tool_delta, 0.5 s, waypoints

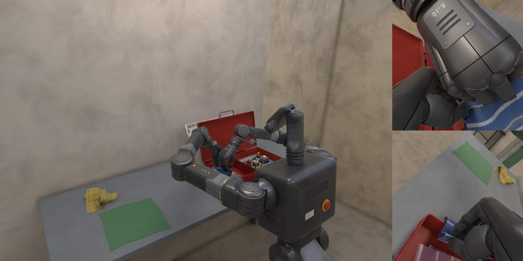R 161 681 1267, 0 100 0, -83 0 -56, 1, tips 14 35 125, 19 50 126, 4 51 127, -13 48 122, -28 49 109. L 112 681 1342, 0 100 0, -83 0 -56, 1, tips 17 -37 125, 23 -54 126, 4 -51 126, -13 -47 122, -28 -49 109. Base. Camera 782, 0 34 94, 100 1 0

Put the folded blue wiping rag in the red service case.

R500447528500500500499t503526490i500488494m501491495r500499500l500500500 L500448529500500500499t501475489i498514494m501508496r500499500l500500500 B500500500
